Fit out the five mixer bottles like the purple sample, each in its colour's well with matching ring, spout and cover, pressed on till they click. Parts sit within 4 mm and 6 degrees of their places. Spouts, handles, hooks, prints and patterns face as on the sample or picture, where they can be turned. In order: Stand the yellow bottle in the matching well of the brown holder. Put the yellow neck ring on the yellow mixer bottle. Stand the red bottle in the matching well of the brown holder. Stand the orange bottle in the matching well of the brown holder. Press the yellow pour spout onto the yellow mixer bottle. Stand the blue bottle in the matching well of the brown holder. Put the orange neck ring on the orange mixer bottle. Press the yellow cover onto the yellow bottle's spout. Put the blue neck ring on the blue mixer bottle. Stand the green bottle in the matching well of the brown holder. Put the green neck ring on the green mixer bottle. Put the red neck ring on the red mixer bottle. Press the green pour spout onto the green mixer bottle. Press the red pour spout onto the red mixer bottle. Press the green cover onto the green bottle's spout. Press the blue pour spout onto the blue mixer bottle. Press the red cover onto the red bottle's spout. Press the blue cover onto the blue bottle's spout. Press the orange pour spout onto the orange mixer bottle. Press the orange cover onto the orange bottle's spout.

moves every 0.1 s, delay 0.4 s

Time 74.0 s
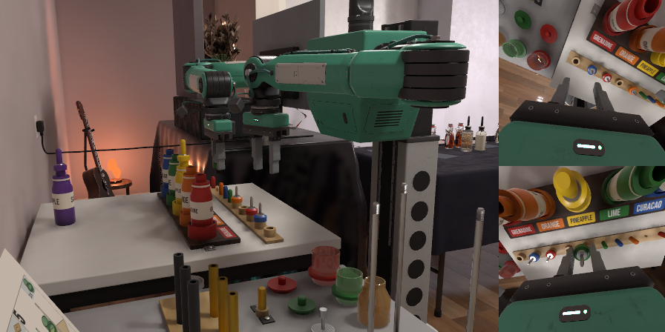C511 R477554548500600500465500594030e458496637 L508551503500600500437500578047e576496437

R462484522 L494515520500495501500
R472490516 L498507509500497501500
R483495509
R492499505 L501499500
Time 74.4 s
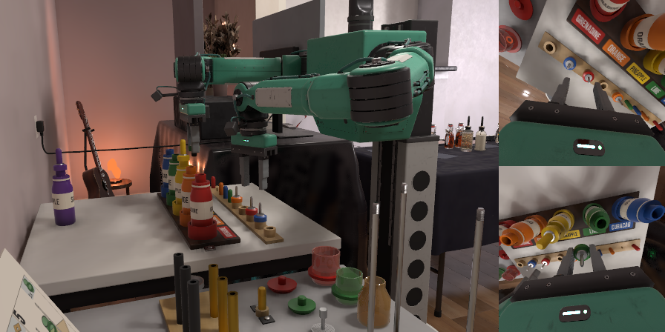C511 R459544557500600500465500594030e457490648 L501564520500600500425501566047e557503444

hold
hold
hold
hold
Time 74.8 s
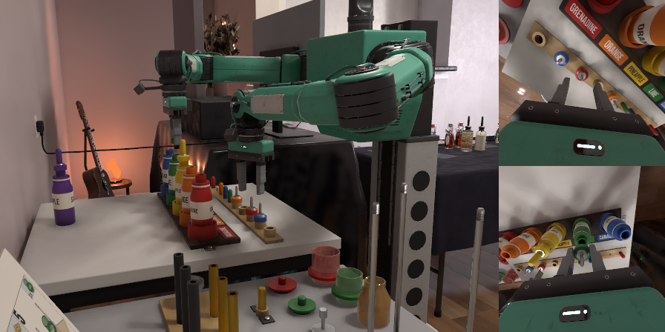C511 R448541563500600500465500594030e457488654 L500567523500600500423500563047e552506447

R501499500
R501499499 L501499500
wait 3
R501505501 L500508501
R501511501 L500517500
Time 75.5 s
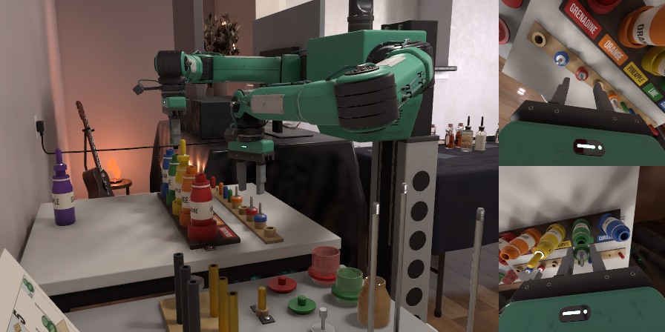C511 R448541563500600500465500594030e457489654 L500567523500600500423500563047e553506447

R501515501 L501526500
R501515501 L501528501501500500500
R501514501 L501525501
R501512501 L501517501
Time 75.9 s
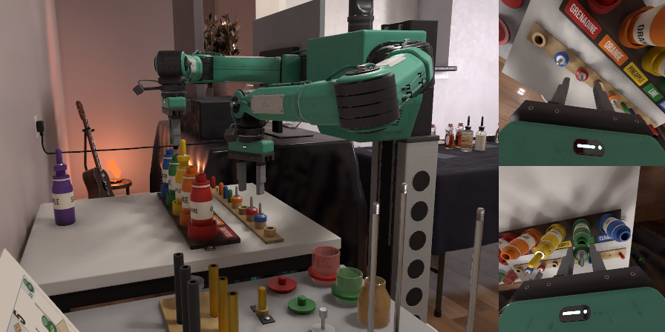C511 R448542562500600500465500594030e457489654 L500568523500600500423500563047e553507447

R501512501 L501508501
R501514501
R501515501 L500500500
hold
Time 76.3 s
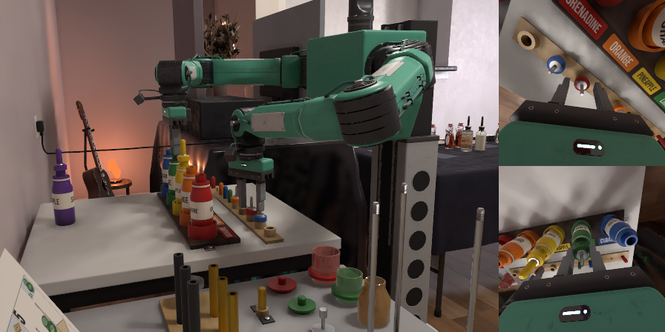C511 R448548562500600500465500594030e456492654 L500580523500600501423500563047e553513448

R501509501
R501503501
R501502501
hold
